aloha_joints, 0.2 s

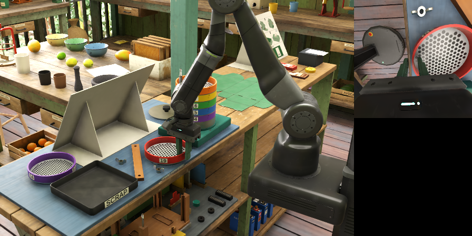R joints -24 41 111 0 28 118, 425 93 40, 0 0 -100, 100 -7 0, 24. Torso joints 528. Camera -261 1218 796, 49 -77 -42, -84 -54 0
[-0.422, 0.717, 1.934, 0.004, 0.490, 2.056, 0.22, 0.528]

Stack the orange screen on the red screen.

[-0.422, 0.702, 1.933, 0.004, 0.505, 2.057, 0.22, 0.528]
